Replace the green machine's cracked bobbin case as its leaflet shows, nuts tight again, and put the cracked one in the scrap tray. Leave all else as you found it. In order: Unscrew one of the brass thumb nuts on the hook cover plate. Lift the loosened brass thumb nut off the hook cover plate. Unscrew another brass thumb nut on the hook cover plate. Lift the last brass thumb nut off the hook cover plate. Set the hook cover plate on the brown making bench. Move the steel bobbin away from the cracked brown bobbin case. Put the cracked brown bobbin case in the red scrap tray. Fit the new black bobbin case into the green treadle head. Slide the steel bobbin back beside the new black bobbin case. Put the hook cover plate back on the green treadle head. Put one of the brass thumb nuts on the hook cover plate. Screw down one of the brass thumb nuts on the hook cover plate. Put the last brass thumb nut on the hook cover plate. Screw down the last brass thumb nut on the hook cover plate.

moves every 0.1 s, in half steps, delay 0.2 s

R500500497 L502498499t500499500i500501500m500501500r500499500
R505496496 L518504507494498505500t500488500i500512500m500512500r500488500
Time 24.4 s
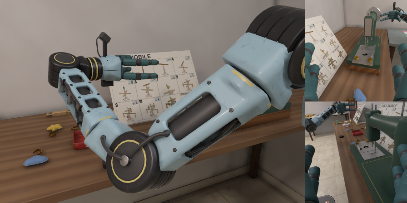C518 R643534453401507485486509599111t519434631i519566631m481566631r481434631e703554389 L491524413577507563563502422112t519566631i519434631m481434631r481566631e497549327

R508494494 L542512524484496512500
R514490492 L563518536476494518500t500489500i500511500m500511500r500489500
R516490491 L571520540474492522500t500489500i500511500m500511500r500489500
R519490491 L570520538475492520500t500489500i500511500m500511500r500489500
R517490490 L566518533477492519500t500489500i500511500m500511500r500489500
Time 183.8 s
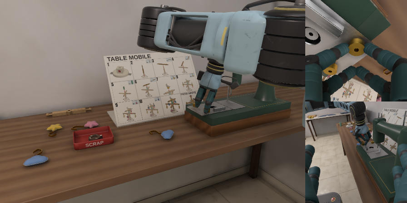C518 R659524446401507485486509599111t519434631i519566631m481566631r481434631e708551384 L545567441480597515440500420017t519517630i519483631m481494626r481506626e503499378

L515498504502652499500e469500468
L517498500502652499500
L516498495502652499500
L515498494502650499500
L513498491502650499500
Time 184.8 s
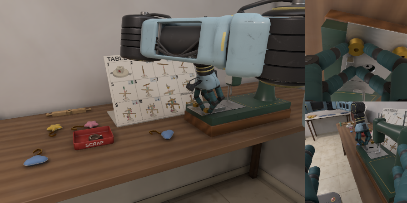C518 R659524446401507485486509599111t519434631i519566631m481566631r481434631e708551384 L552567440523597510460500592017t519516630i519483631m481494626r481506626e497504372

L499496491t500501500i500499500m500499500r500501500
L499494496500526500500t500504500i500497500m500497500r500503500e506492508
L500494497500502500500t500505500i500497500m500496500r500504500
L500494503501456502500
L499494508500410500500t500501500
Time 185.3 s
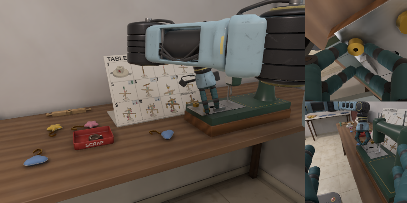C518 R659524446401507485486509599111t519434631i519566631m481566631r481434631e708551384 L553566438526597496515500599023t519519631i519480632m481492627r481508627e499505375

L494494512500374500500i500499499m500493502r500507502
L492492513500356500500t500501500m500491503r500509503e482480479
L489494513500350500500i500499500m500490504r500510504e492472489
L490496510502350499500e500470497
L486498508502350499500m500495502r500505502
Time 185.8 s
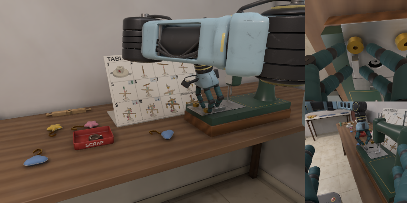C518 R659524446401507485486509599111t519434631i519566631m481566631r481434631e708550384 L552565441520597515441500581028t519522631i519478631m481483629r481517629e496502371

L484498505502348499500
L481498501502348499500
L483498497502348499500
L482498496502348499500e532488534
L484498492500348500500e536488536
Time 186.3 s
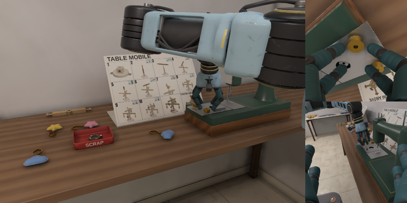C518 R659524446401507485486509599111t519434631i519566631m481566631r481434631e708552384 L549565442500597525400500500029t519523631i519477631m481478631r481522631e498498373

L483498487500348500500e540492538
L487500485501348502500e541498537
L490498483501348502500e539504533
L493498480501348502500e538508532
L499498478501348502500e530514525
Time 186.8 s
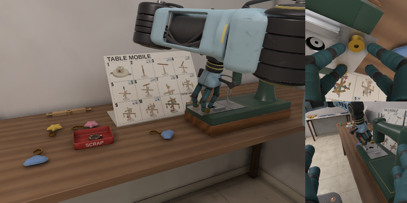C518 R659524446401507485486509599111t519434631i519566631m481566631r481434631e708551384 L545565440477597510459500409029t519523631i519478631m481478631r481522631e506497380

L502500479500348500500e529512523
L505500479500350500500
L509500481500350500500
L511500485500350500500
L515504487498348501500e501518502
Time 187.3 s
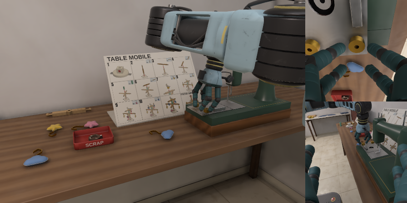C518 R659524446401507485486509599111t519434631i519566631m481566631r481434631e708551384 L545565436478597487550500414029t519523631i519478631m481478631r481522631e510499384

L516504491500348500500e491514494
L515506494498348501500t500496501i500506500m500505500r500495500e486512491
L516506498500350500500e475512483
Re499496498 L514506499500356500500t500496500m500505500r500495500e473508480
L510504500500396500500t500494500i500505500m500505500r500495500
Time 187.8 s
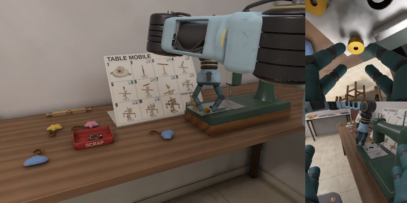C518 R659524446401507485486509599111t519434631i519566631m481566631r481434631e708551384 L549566434500597474600500500025t519521631i519480631m481480631r481520631e509502383

L506502498500440500500t500496498i500506498m500505498r500495498
L502500499t500492497i500513495m500511496r500489496
Lt500488494i500520491m500516492r500484492
Lt500488495i500520491m500514493
Lt500487495i500521491m500511495r500490495
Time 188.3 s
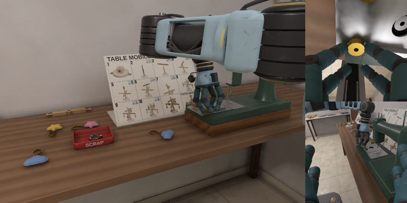C518 R659524446401507485486509599111t519434631i519566631m481566631r481434631e708550384 L551567435514597478584500554019t519518631i519483631m481489629r481511629e505503381

L496498495500526500500t500486495i500523490m500510496r500490496
L491498494500570500500t500485495
L486498495500610500500t500487496i500521491m500508497r500491497
Re500502503 L482498496500636500500t500489496i500519492m500506497r500494497e531494522
L482498499500646500500t500487496i500521491m500509496r500491496e526492518
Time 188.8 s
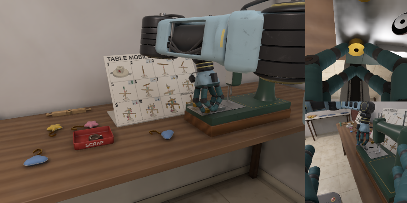C518 R659524446401507485486509599111t519434631i519566631m481566631r481434631e708550384 L550567434509597476593500536017t519517630i519484631m481494627r481506627e507503382

L481498501500650500500t500486494i500523489m500511494r500489494e519488513
L482498506500652500500e514484509
L484498509500652500500
L487498512500652500500
L491498514500652500500
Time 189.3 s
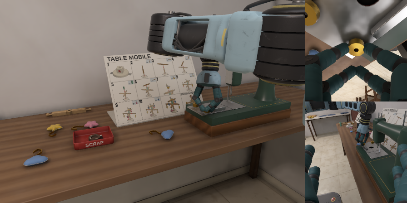C518 R659524446401507485486509599111t519434631i519566631m481566631r481434631e708551384 L546567435483597481573500432017t519517630i519484631m481494627r481506627e511501384

L493498515501650502500e483484487
L497498517501650502500e476484480
L502498516500650500500e470488475
L505498516500652500500e467490472
L508498514500652500500
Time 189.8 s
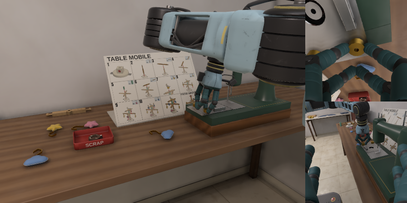C518 R659524446401507485486509599111t519434631i519566631m481566631r481434631e708551384 L545567439474597503489500401017t519517630i519484631m481494627r481506627e507498381

L511498512500652500500
L513498508500650500500
L515498504500650500500e465506466
L516498501502652499500e469506468
L518498497502652499500e476506473
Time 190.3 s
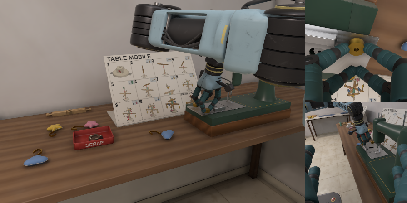C518 R659524446401507485486509599111t519434631i519566631m481566631r481434631e708551384 L547567442490597523408500460016t519517630i519484631m481494627r481506627e500498375

L515498494502652499500
L516498491502652499500
L513498488502652499500
L511498485502652499500
L507498482502652499500e512520516
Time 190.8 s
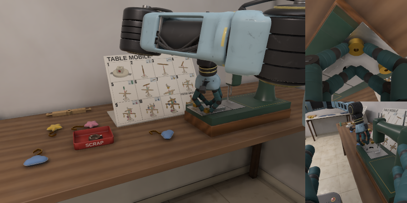C518 R659524446401507485486509599111t519434631i519566631m481566631r481434631e708551384 L552567441517597519426500568016t520516630i519484631m481494627r481506627e496501371

L503498480502652499500e519516526
L501498482502628499500e520510525
L502498489502584499500t498487496i501525489
Li501524489
Li501524489
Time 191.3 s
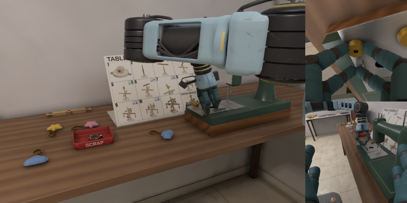C518 R658524446401507485486509599111t519434631i519566631m481566631r481434631e708551384 L552567438526597499504500600015t520515629i519484631m481494627r481506627e498504374

L506498495500506500500i501524489
Li502524489
Li502524489
Lt500490496i501518492m500508496r500492496
Lt500497499i500506498m500503499r500497499
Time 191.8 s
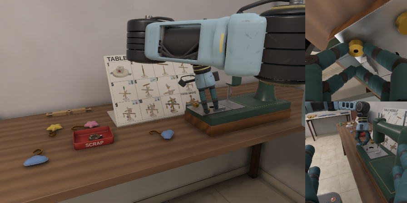C518 R658524446401507485486509599111t519434631i519566631m481566631r481434631e708551384 L552567438526597496516500599016t519516630i519483631m481494627r481506627e499504374

L505496496t500501500i500499500m500499500r500501500
Lt500503500i500497500m500497500r500503500
L503496498t500505500i500495500m500495500r500505500
Lt500507500i500494500m500489502r500511502
Lt500504501i500496500m500488503r500512503
Li500498500m500489503r500511503
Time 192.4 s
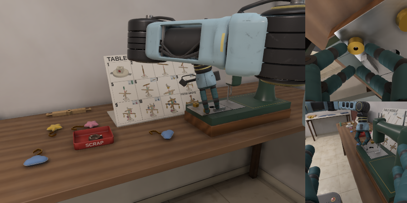C518 R659524446401507485486509599111t519434631i519566631m481566631r481434631e708551384 L553566438526597496516500599029t519523631i519477631m481487629r481513628e499504375

Lm500493502r500507502
L500498500500478500500t500499500i500501500
L499494506500438500500
L497494510500402500500e483484480
L494498512500378500500m500499500r500501500
